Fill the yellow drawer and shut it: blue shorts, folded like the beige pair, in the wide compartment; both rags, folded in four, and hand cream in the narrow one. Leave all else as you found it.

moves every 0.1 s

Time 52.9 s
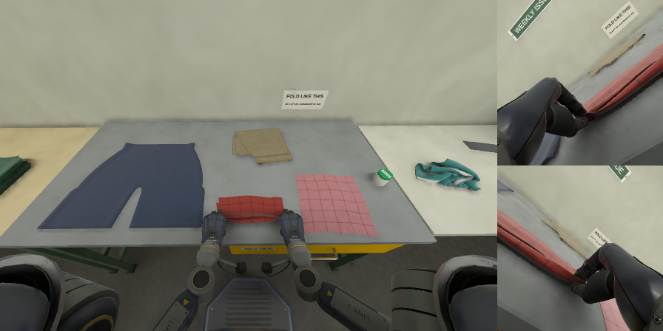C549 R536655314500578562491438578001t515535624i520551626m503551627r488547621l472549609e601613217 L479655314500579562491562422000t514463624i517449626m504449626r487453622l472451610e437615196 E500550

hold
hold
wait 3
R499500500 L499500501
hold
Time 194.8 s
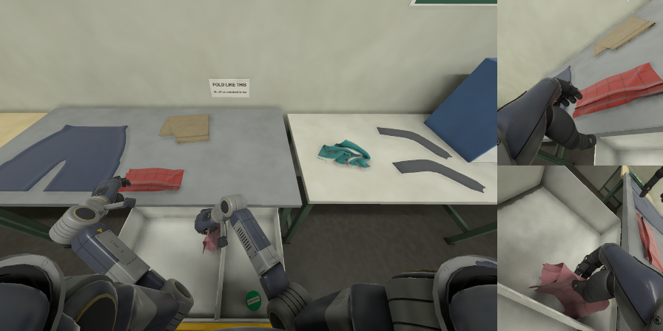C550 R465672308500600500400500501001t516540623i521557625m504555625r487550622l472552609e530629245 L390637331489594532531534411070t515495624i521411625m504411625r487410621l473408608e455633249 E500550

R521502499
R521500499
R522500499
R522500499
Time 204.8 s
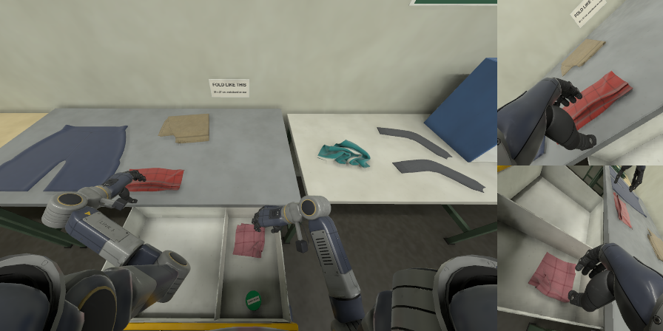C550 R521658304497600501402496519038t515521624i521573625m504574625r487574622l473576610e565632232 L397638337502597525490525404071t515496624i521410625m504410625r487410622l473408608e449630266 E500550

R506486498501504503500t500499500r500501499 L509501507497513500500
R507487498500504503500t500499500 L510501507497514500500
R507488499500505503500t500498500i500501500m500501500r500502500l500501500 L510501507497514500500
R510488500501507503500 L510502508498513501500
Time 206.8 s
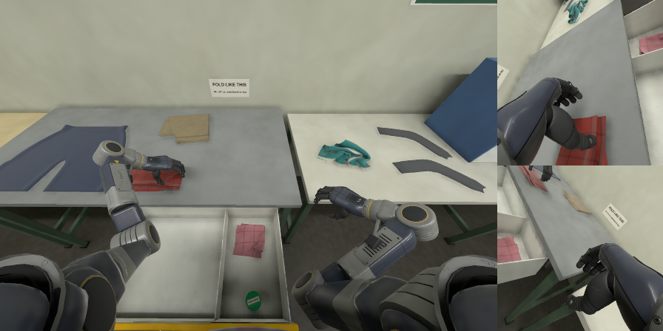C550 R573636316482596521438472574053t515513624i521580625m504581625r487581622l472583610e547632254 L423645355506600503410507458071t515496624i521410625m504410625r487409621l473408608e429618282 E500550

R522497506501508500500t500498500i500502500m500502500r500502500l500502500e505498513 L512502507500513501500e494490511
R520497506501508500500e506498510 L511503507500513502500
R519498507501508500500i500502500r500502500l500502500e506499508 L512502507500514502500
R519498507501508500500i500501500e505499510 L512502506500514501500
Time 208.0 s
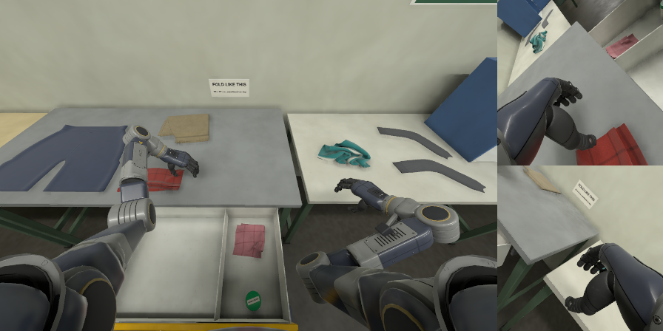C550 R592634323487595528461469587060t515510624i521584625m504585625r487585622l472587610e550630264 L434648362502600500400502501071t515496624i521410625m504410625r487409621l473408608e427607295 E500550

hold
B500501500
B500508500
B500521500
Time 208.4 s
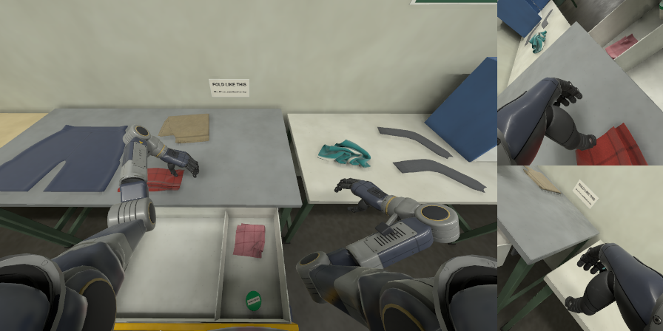C550 R591635323487595528461469587060t515510624i521584625m504585625r487585622l472587610e549630264 L433648362502600500400502501071t515496624i521410625m504410625r487409621l473408608e426607295 E500550

B499535500
B499546501
L494501499 B499554501
B499556501
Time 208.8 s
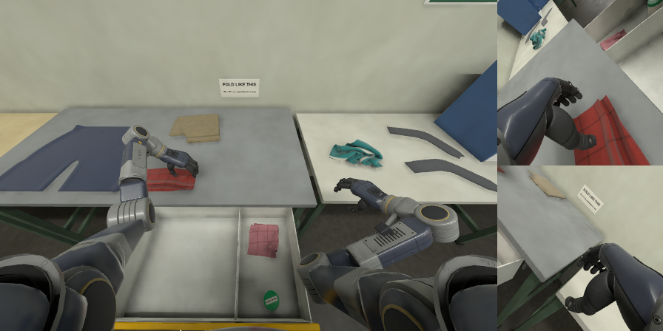C550 R591634323487595528460469586060t515510624i521584625m504585625r487585622l472587610e546630263 L433648362502600500400502501071t515496624i521410625m504410625r487409621l473408608e423607295 E500550

B499553501
B500546501
B500535500
B500521500
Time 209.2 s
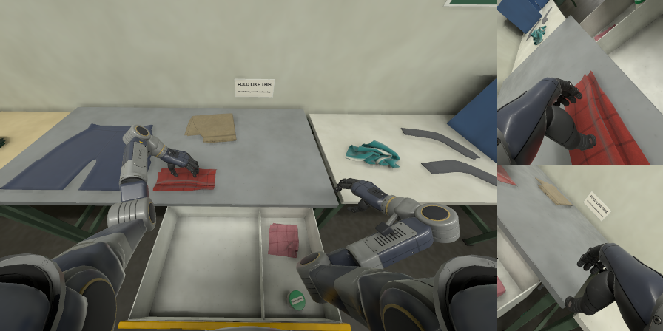C550 R592634323488595528460469587060t515510624i521584625m504585625r487585622l472587610e550630264 L434648362503600500400503501071t515496624i521410625m504410625r487409621l473408608e427607295 E500550

hold
hold
hold
hold
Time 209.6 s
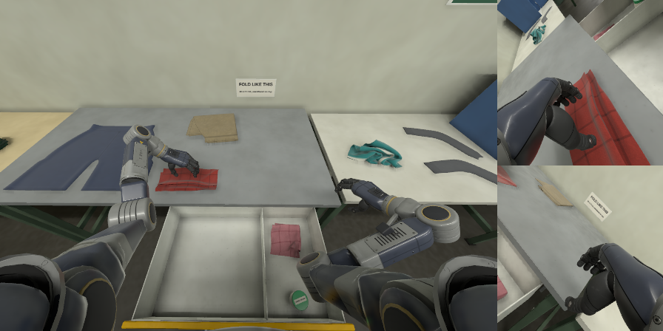C550 R592635323487595528461469587060t515510624i521584625m504585625r487585622l472587610e550630264 L434648362502600500400502501071t515496624i521410625m504410625r487409621l473408608e427607295 E500550

hold
hold
hold
hold
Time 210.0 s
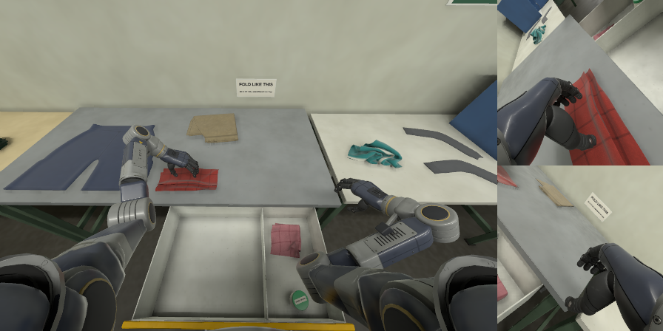C550 R592634323488595528460469587060t515510624i521584625m504585625r487585622l472587610e551630264 L434648362502600500400502501071t515496624i521410625m504410625r487409621l473408608e428607295 E500550

hold
L501502500
L500506501
L499510502
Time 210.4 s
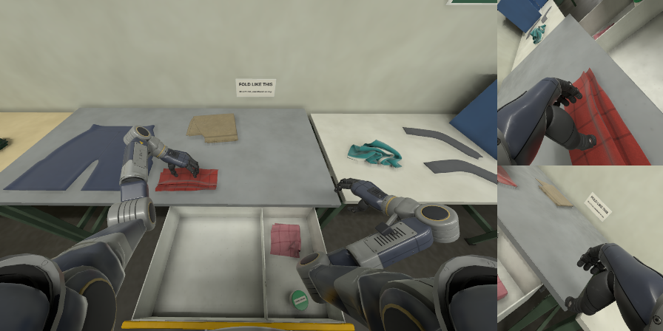C550 R592634323487595528461469587060t515510624i521584625m504585625r487585622l472587610e550630264 L433649363502600500400502501071t515496624i521410625m504410625r487409621l473408608e427606295 E500550

L500512503
L500512503
L500511503
L500508502
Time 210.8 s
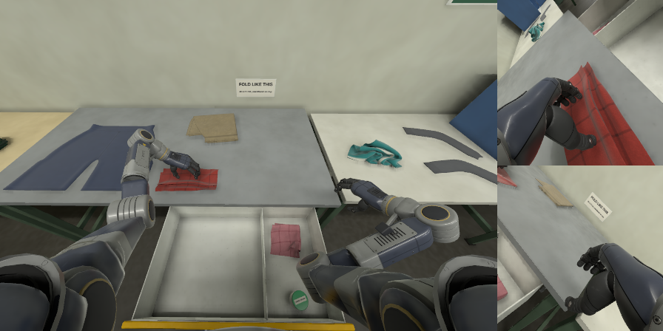C550 R592634323487595528461469587060t515510624i521584625m504585625r487585622l472587610e550630264 L433655364502600499400502501071t515496624i521410625m504410625r487409621l473408608e427605296 E500550

L501505501
hold
L500500499
hold
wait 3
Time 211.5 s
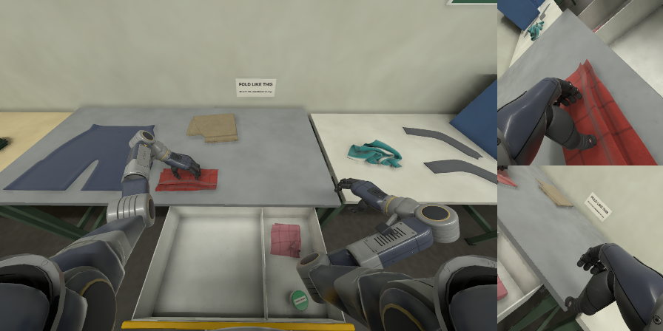C550 R592634323487595528461469587060t515510624i521584625m504585625r487585622l472587610e550630264 L433656365502600500400502501071t515496624i521410625m504410625r487409621l473408608e427604297 E500550

L501501499
L501503499
L501504499
L500504499
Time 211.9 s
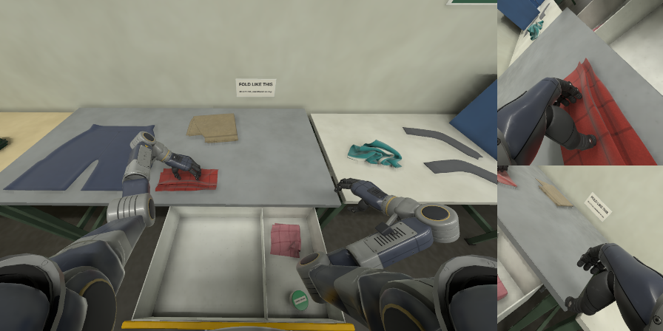C550 R592634323487595528461469587060t515510624i521584625m504585625r487585622l472587610e550630264 L433658365502600500400502501071t515496624i521410625m504410625r487409621l473408608e427604297 E500550

L500505498
L500505498
L500506498
L500505498500501500500
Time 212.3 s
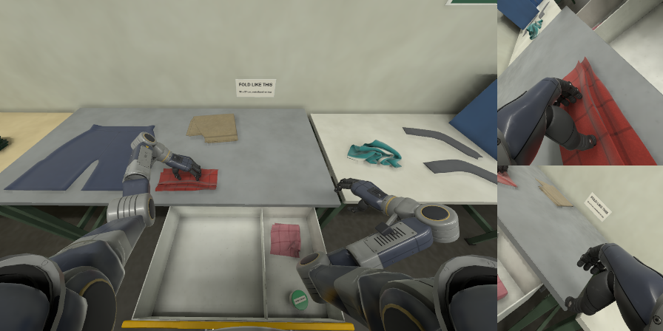C549 R592634323487595528461469587060t515510624i521584625m504585625r487585622l472587610e550630264 L433659366501600500400501501071t515497624i521410625m504410625r487409621l473408608e427604298 E500550

L500504498
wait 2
Lm500499501
Lt500491500i500508500m500508500r500509500l500510501
Lt500488500i500512500m500512500r500512500l500514501
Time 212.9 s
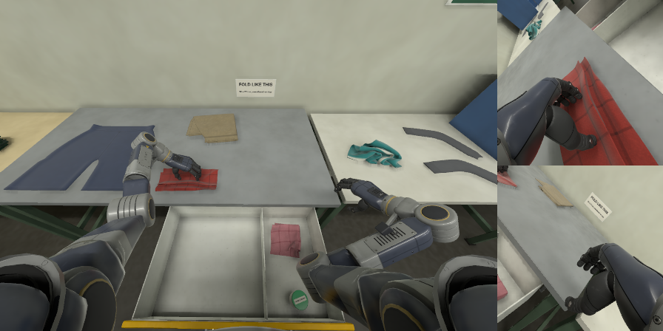C550 R592634323487595528461469587060t515510624i521584625m504585625r487585622l472587610e550630264 L433659366501600501400501502070t515496624i521412625m504411625r487411622l473411609e427604297 E500550

L499503498t500488500i500512500m500512500r500512500l500512500
Lt500488500i500512500m500512500r500512500l500510500
L500504498t500489500i500512500m500512500r500512500l500510500
Lt500489500i500512500m500511500r500510500l500505500
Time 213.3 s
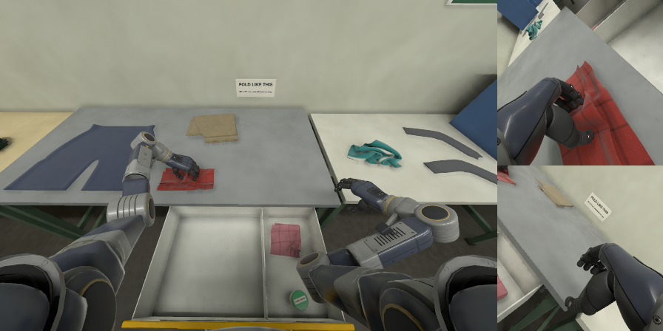C550 R592634323487595528461469587060t515510624i521584625m504585625r487585622l472587610e550630264 L433659366501600500400501502044t514486624i521427626m504428625r487428622l473428609e427604298 E500550

Lt501489500i500506500m500505500l500504500
Lt501489500i500505500m500503500l500502500
L500503498t501492498i500506498m500503499r500506500l500507500
Lt502483496i500513497m500507499r500507500l500508500
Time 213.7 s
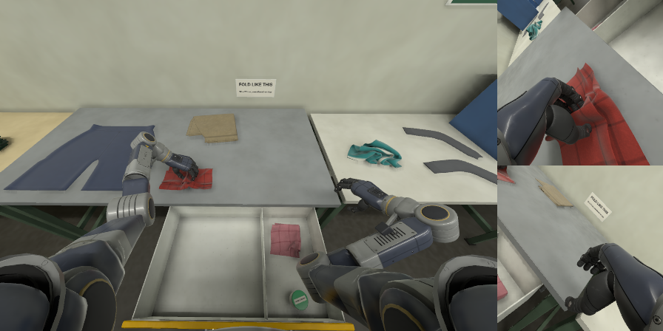C550 R592634323487595528461469587060t515510624i521584625m504585625r487585622l472587610e550630264 L433658366502600500400502502026t514475624i521434625m504434625r487435622l473433609e427604298 E500550

Lt503477493i499515496m500509498r500507500l500507500
L501503498t502482494
Lt501492498i500506499m500505500r500504500l500504500
L500503498t500500501i500504500m500502501r500504500l500504500
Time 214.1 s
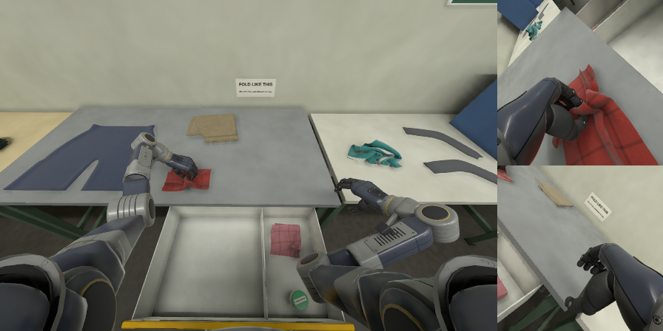C550 R592634323487595528461469587060t515510624i521584625m504585625r487585622l472587610e550630264 L433659365502600500400502502002t517460620i520444623m504442623r487442622l473439609e427604297 E500550

Lt499502502i500502501r500504500l500504500
L499504498t499503501r500504500l500504500
L499505498t499503501m500501500r500504500l500504500
Lt499503501
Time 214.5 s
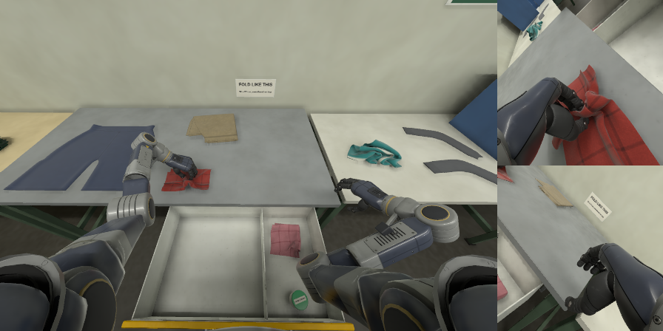C550 R592634323487595528461469587060t515510624i521584625m504585625r487585622l472587610e550630264 L434659365502600500400502502004t516464622i520446624m504444624r487447622l473445610e427604298 E500550

Lt499503502m500501501
Lt499504501i501499501
Lt499504501r501501500l500501500
L498505498i500500501r500502500
Ll500501500
hold
Lt500502501m500501500l500501500
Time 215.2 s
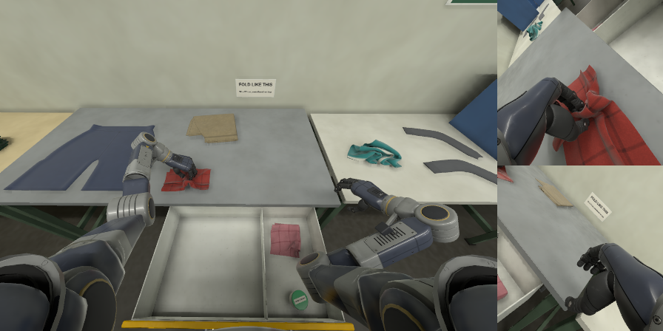C549 R592634323487595528461469587060t515510624i521584625m504585625r487585622l472587610e550630264 L434659366502600500400502502006t515466623i521447625m504445625r487450622l473448610e427604298 E500550

L499501499500500500500t500497500i500502500m500502500
L498504498t501488497i500507498m500504499
L498505498t502479492i499512495m500507497r501501500l500501500
Lt502478491i499513494m500508497r501502500l500502500
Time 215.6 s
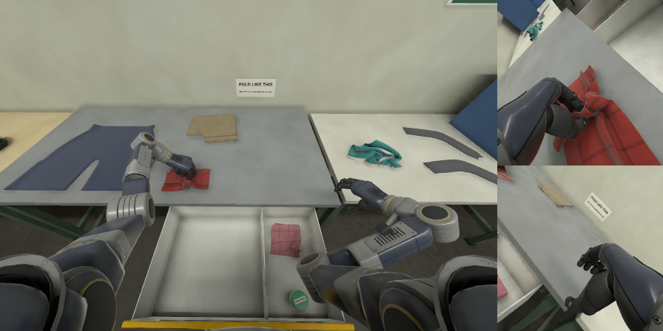C550 R592634323487595528461469587060t515510624i521584625m504585625r487585622l472587610e550630264 L433659365503600501400503502001t515464623i520448625m504447625r488451622l473449610e427604298 E500550

Lt502478491
L499505498
Li500514494m501507497r500501500l500501500
hold
Lt502478491
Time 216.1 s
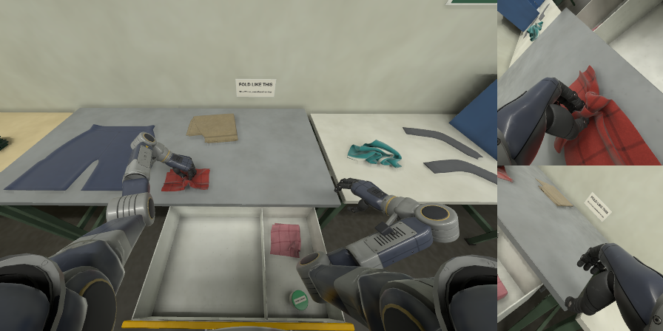C550 R592634323487595528461469587060t515510624i521584625m504585625r487585622l472587610e550630264 L433659366502600501400502502000t516463623i522448625m504448625r488452622l473451610e427604298 E500550

L499505497499499501500i497513495
hold
Lt502477491m501507497
L499505498i499514494m501508497
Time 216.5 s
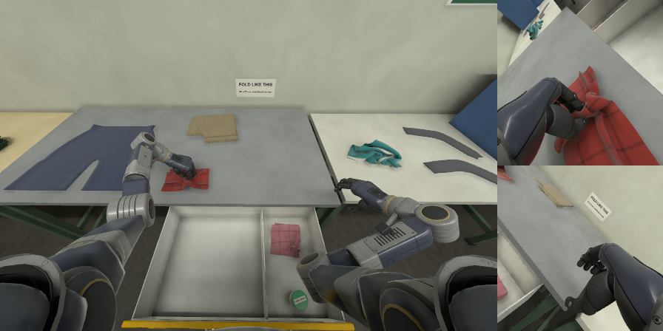C549 R592634323487595528461469587060t515510624i521584625m504585625r487585622l472587610e550630264 L433659365502600500400502501000t515464623i521449625m504448625r488453622l473451610e427604298 E500550

Li499514494
L500502498
R501499499500499500500 L500495497t501476490
R503499497500497500500 L500485498i497515494
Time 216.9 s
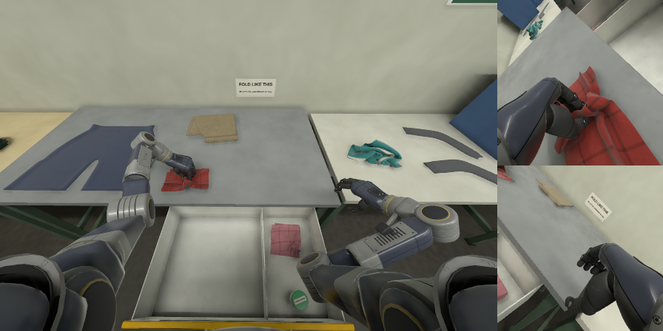C550 R592634323487595528460469586060t515510624i521584625m504585625r487585622l472587610e551630264 L434658365502600500400502501000t516463623i522448625m505448626r488453622l473451610e427604297 E500550

R505500496500496500500 L501475499500501500500
R507501496500495500500 L502468498m500508496
R508501496500495500500 L503465495t503475490m500508496
R509501495500495500500e512499504 L504465493
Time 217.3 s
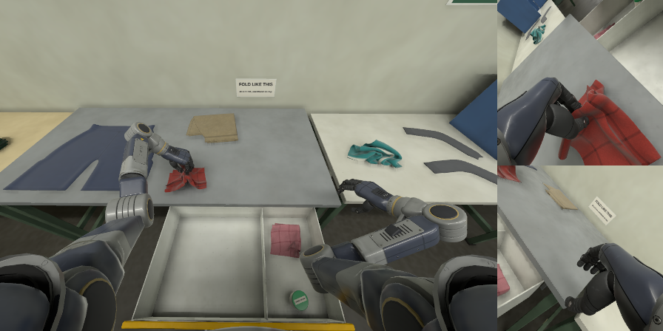C550 R594635322485595527454469583060t515510624i521584625m504585625r487585622l472587610e554628269 L434645364501600500400501502000t515464624i517449626m504450625r488453622l473451610e426604297 E500550

R509501495500495500500e516501498 L504467491e495500498
R510502494500495500500e517502494 L505472489i503516494e493501496
R509502494501495500500e517503490 L506479487i503517493e493503494
R508502494501495500500e517503488 L508485484m501509496e494506491
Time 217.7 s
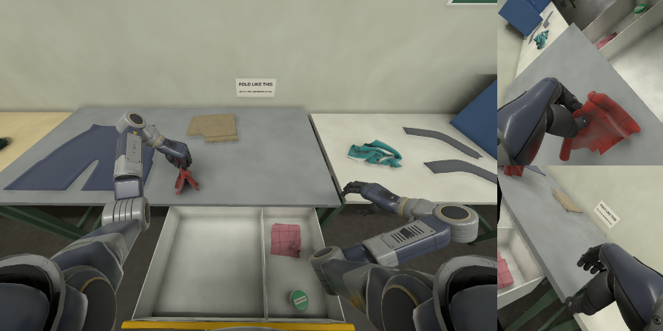C550 R598635320483595526448469579060t515510624i521584625m504585625r487585622l472587610e561629266 L436633360501600500400501502000t516463624i519449626m504450625r488453622l473451610e424605294 E500550

R507502494501496501500e516502488 L509488480t502474489e494510487
R507501494501496501500e515502488 L512490474500500500500e493512483
R507501493501496501500e516501488 L513491470500500501500e491513480
R507501493501496501500e515500488 L514493468e491512478
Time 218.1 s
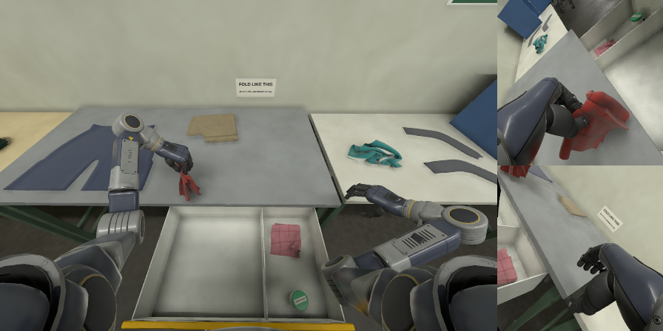C550 R601636317480595526443468575060t515510624i521584625m504585625r487585622l472587610e568630261 L441629350500600501400500502000t516463624i519448626m504450626r488453622l473451610e421611287 E500550

R507501494501496500500e515500489 L516494468e491511478
R507501494501495500500e514500489 L516496468e491510478
R506501493501495501500e514499490 L515498470499500500500e490508479
R506501493501496501500e513499490 L516499472e490506480
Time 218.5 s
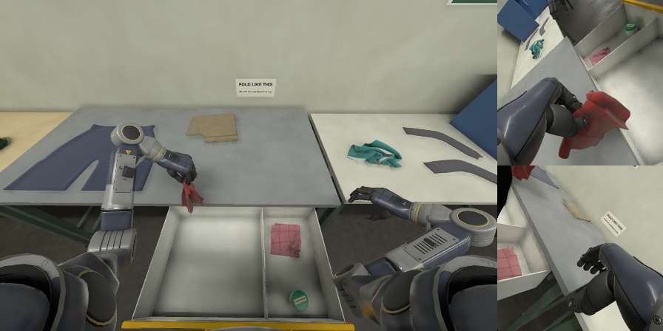C550 R604637315478594526438466571060t515510624i521584625m504585625r487585622l472587610e574630256 L448627337500600500400500502000t516463624i519448626m504450626r488453622l473451610e416616277 E500550

R506501494501497501500e512499490 L517500472e491505480
R507501493501497501500e512498491 L517502472e492505479
R507502493501497501500e511498491 L517503472e492504479
R506502493501496500500e511498491 L518503472e493504480
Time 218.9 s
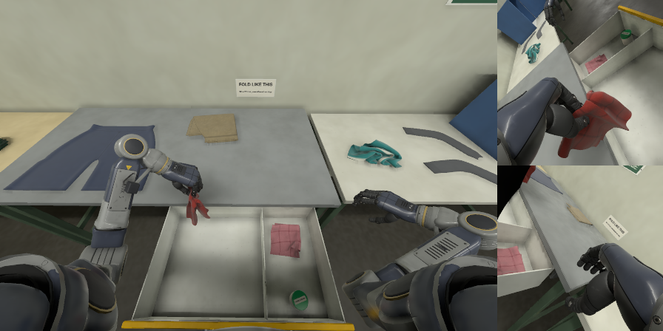C550 R607638312475593526435464567060t515510624i521584625m504585625r487585622l472587610e579629252 L455628325500600500400500502000t516463624i519448626m504450626r488453622l473451610e413618268 E500550

R506502493501496500500e511497491 L519504472e493503480
R506502493501497501500e511497491 L520506473e493502480
R507501493501497501500e511497491 L520506473e493501481
R506501493501497501500e511497492 L520507473e493500481
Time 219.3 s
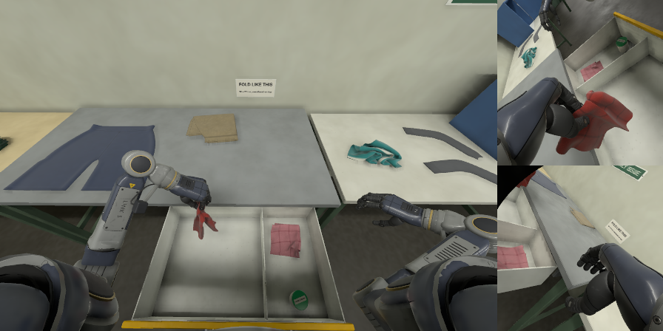C550 R610638310473593526432463563060t515510624i521584625m504585625r487585622l472587610e584628248 L464630313500600500400500502000t516463624i519448626m504450626r488453622l473451610e410619259 E500550

R506502493501496501500e511496492 L519508473e500504481
R506502493500496501500e511496492 L519509474
R506502493500497501500e510496492 L519509475
R505501493501497500500e510496492 L519509476
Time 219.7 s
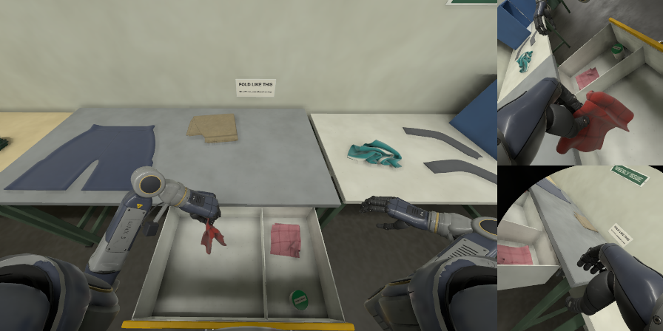C550 R612639307470592525430461560060t515510624i521584625m504585625r487585622l472587610e588626244 L472634303500600500400500502000t516463624i519448626m504450626r488453622l473451610e413623251 E500550

R505501493501496500500e510495492 L518509478e506505483
R505501493501496501500e511495493 L517510479e497499485
R505501494501497501500e510494493 L515512480
R505502494501497501500e510495493 L515512482
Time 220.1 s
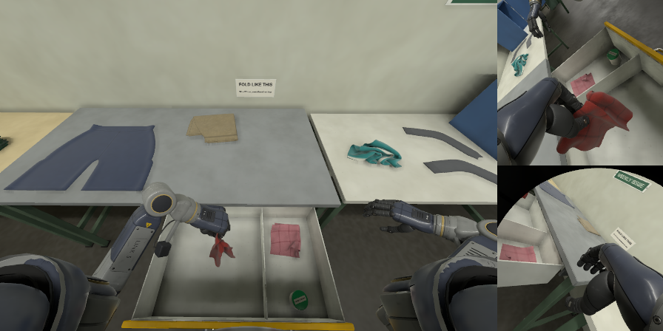C550 R615640304468592524427460555060t515510624i521584625m504585625r487585622l472587610e592624241 L480639293500600500400500502000t516463624i519448626m504450626r488453622l473451610e414624243 E500550

R505501494500497500500e509495494 L514512484
R505501494500497500500e508495494 L513515485e492495489
R504501494e508495494 L512518485e483489494
R504500494501498501500e507495494 L511522486e476485500
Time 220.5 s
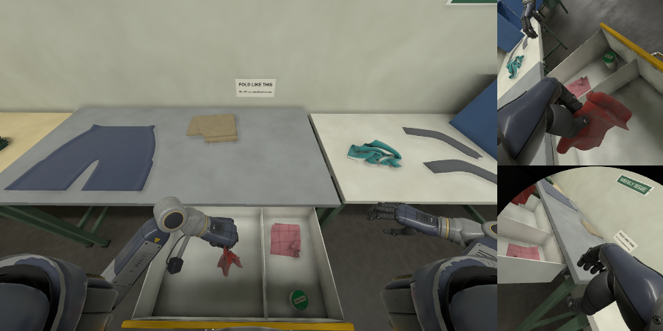C549 R617641302466591523425459552060t515510624i521584625m504585625r487585622l472587610e596622238 L486646287499600500400499502000t516463624i519448626m504450626r488453622l473451610e411622239 E500550

R504500494e508495495 L511525486e474483505
R504500494500498500500e508495495 L511528487e476483510
R504500495500497500500e508494496 L510529488e485489507
R504500495e507494496 L509529490
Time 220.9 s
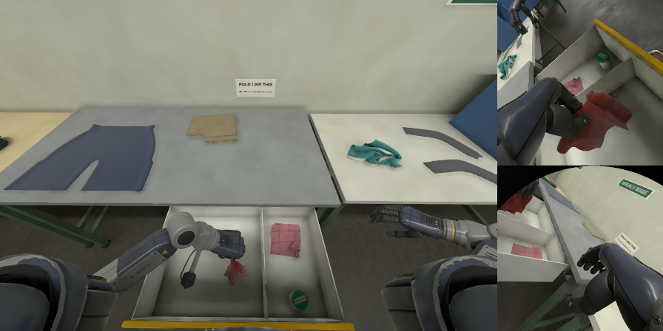C549 R619641300465591522423458549060t515510624i521584625m504585625r487585622l472587610e599619236 L491658281499600500400499502000t516463624i519448626m504450626r488453622l473451610e403616242 E500550

R504501495500498500500e506495496 L508528491e498498502
R502500496e506495497 L507523493e496497506
R501499497500498500500e505496497 L504518495e496497508
Re504497497 L502511497e497498506
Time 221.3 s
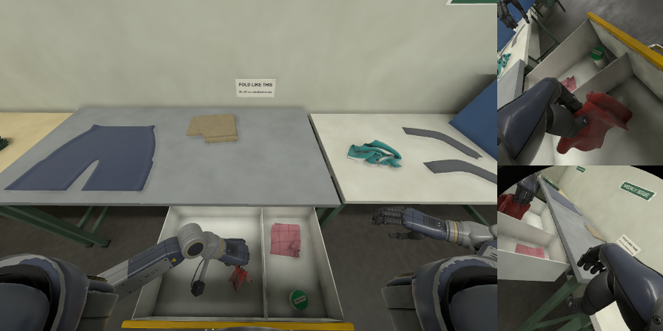C549 R620642299464591521422458547060t515510624i521584625m504585625r487585622l472587610e602617235 L495668278500600500400500502000t516463624i519448626m504450626r488453622l473451610e402615244 E500550

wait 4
L499500499
hold
R498499498 L498500500
hold
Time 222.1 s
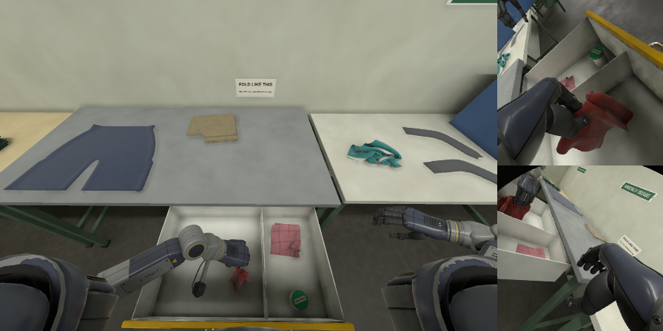C549 R620642299464591521422458546060t515510624i521584625m504585625r487585622l472587610e602617234 L495669278500600500400500502000t516463624i519448626m504450626r488453622l473451610e401615245 E500550

hold
hold
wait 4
Le495495508
Le490489520
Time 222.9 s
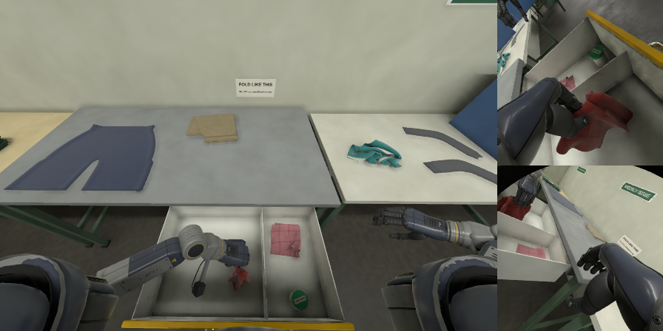C549 R620642298464591521422458546060t515510624i521584625m504585625r487585622l472587610e602617234 L495669279500600500400500502000t516463624i519448626m504450626r488453622l473451610e400614246 E500550

L499500499e488485527
Le489483529
Le490482529
Le492482529
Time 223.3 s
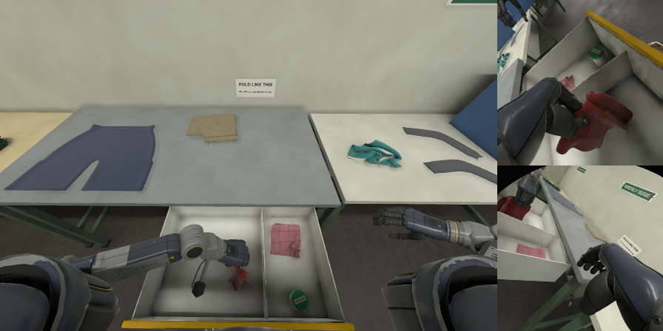C550 R620642298464591521422458546060t515510624i521584625m504585625r487585622l472587610e602617234 L494669278500600500400500502000t516463624i519448626m504450626r488453622l473451610e396607259 E500550

L501500499e496486525
L505502499e502496514
L509504499e507507505
L514506498e512514501
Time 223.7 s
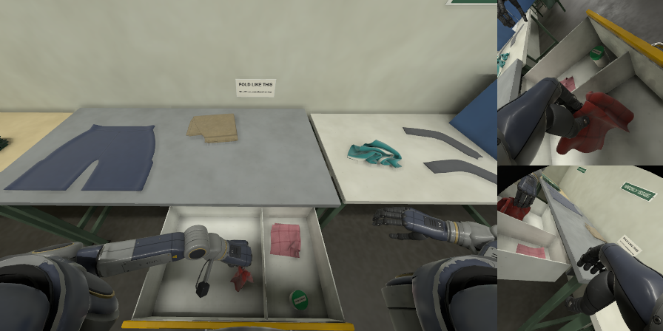C550 R620642298464591521422458546060t515510624i521584625m504585625r487585622l472587610e602617234 L498671278500600500400500502000t516463624i519448626m504450626r488453622l473451610e396605266 E500550

L516506499e515516501
L518505499e516516501
L518504499e516515500
L518502499501499500500e517515500
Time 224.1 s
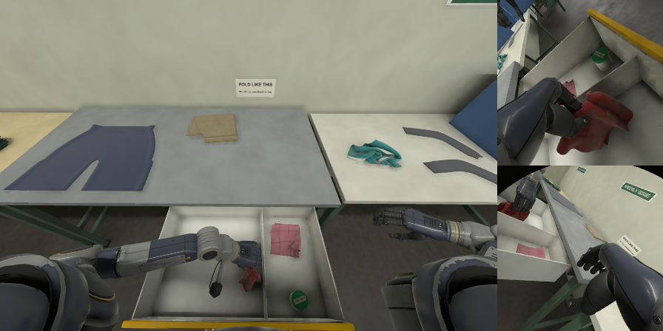C550 R620642298464591521422458546060t515510624i521584625m504585625r487585622l472587610e602617234 L505673278500600500400500502000t516463624i519448626m504450626r488453622l473451610e403612266 E500550

L519501499
L519501499
L519500499
L519500499
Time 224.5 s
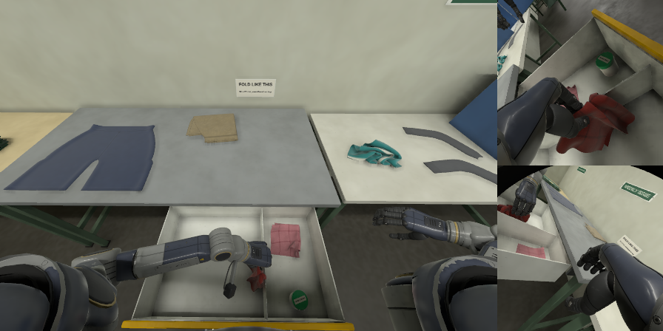C550 R620642298464591521422458546060t515510624i521584625m504585625r487585622l472587610e602617234 L514673278499600500400499501000t516463624i519448626m504450626r488453622l473451610e411618266 E500550

L519500499
L519500499
L518500499
L518501499
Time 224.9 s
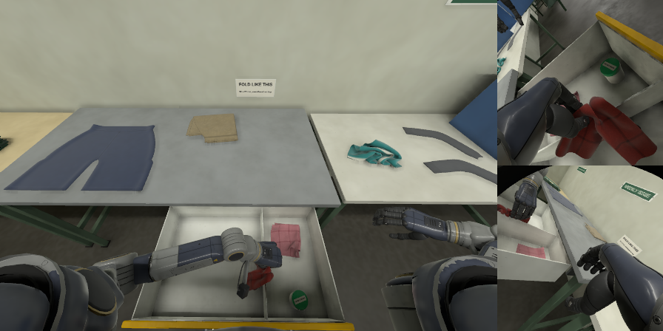C549 R620642298464591521422458546060t515510624i521584625m504585625r487585622l472587610e602617234 L523674278499600500400499501000t516463624i519448626m504450626r488453622l473451610e420624264 E500550

L518503500
L518506499500500502500
L518508499
L517510499501500502500
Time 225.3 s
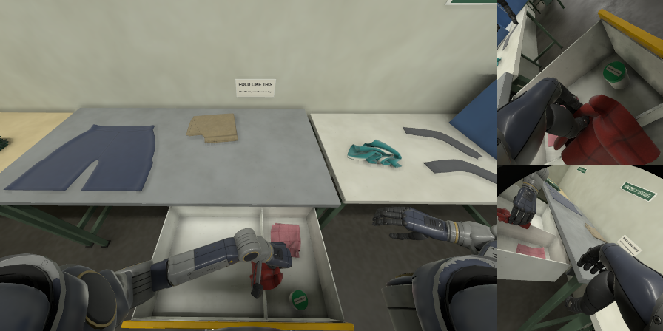C550 R620642298464591521422458546060t515510624i521584625m504585625r487585622l472587610e602617234 L531677278497600500400497501000t516463624i519448626m504450626r488453622l473451610e431629260 E500550

L515512500501500502500e524508490
L513513499500500503500e521505494
L511514499500500503500
L510516499501500503500
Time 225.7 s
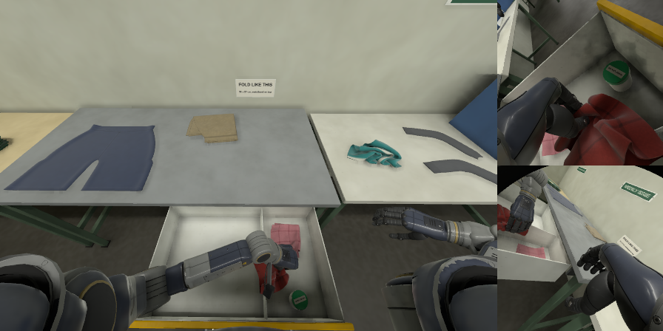C549 R620642298464591521422458546060t515510624i521584625m504585625r487585622l472587610e602617234 L536682278492600499400492502000t516463624i519448626m504450626r488453622l473451610e440631258 E500550

L509517500501500504500e513499513
L509517499500500504500
L510516498500500503500
L511515500501500503500
